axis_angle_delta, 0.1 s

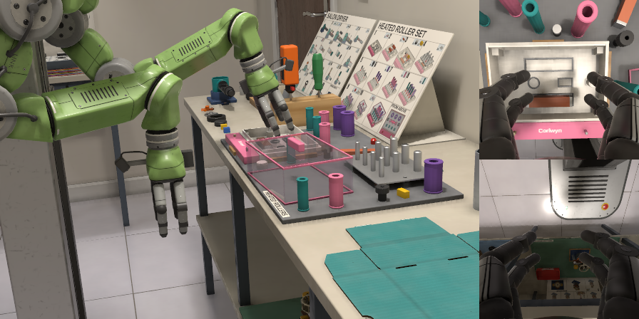R 138 -174 776, 0 0 -100, 0 100 0, 59, tips 18 -38 147, 18 37 147, -18 38 147, -18 -37 147. L 447 164 854, 33 -1 -94, -4 -100 0, 78, tips 18 46 147, 18 -48 147, -18 -47 147, -18 47 147. Base. Camera 51 -1343 1245, 18 94 -29, 98 -21 -6

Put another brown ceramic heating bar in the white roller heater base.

right position: 0.1 0.0 0.0; gripper: 6.0; thumb: 0.0 0.0 0.0; index: 0.0 0.0 0.0; middle: 0.0 0.0 0.0; ring: 0.0 0.0 0.0
left position: 3.0 -2.7 1.2; rotation: 0.04 0.73 -0.69 5.8; gripper: 6.4; thumb: 0.0 -0.4 0.0; index: 0.0 1.2 0.0; middle: 0.0 1.2 0.0; ring: 0.0 -1.1 0.0
base: 0.0 0.0 0.0
